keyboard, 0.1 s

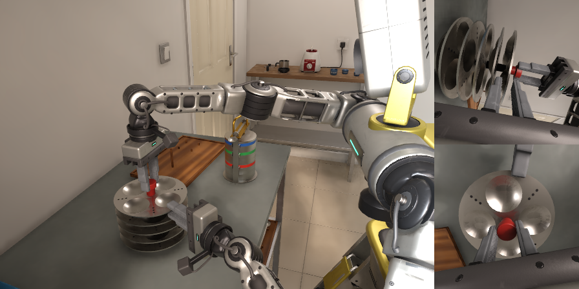R -174 416 673, 0 100 0, -37 0 -93, 31. L -110 453 606, -72 0 69, 0 -100 0, 17. Base. Camera 581, -1 43 90, 100 2 0

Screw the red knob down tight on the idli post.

R> e12 x31
